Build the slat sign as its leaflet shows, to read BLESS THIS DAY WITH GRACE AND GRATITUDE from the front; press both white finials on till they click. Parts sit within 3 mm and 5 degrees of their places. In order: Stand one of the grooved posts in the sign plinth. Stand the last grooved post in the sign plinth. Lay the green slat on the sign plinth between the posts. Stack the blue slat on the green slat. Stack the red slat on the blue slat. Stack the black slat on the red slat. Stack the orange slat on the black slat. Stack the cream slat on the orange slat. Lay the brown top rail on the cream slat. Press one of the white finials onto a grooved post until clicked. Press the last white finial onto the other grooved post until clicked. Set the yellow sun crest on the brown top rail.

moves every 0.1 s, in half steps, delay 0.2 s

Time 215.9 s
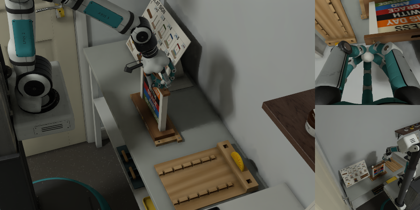C543 R512762562536593507560471574020t500482645i517495646m510515646r489514646l483495646e404655539

R502524505m481472475l533512473
R503516499502500501500
hold
hold
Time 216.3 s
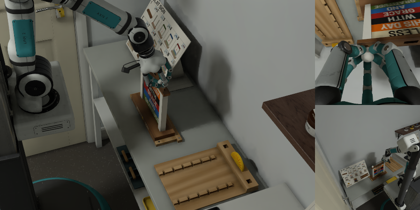C543 R511766565536593508559471575020t500483645i517495646m511515646r490514646l483495646e403655539

hold
R505504498
R508508495503502499500
R507508494
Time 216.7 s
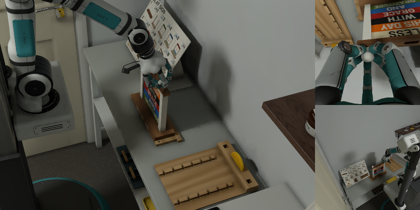C543 R511767565536593508559470575020t500483645i517495646m511515646r490514646l483495646e404655539

R501506496
hold
R500500500
R503500499499500504500
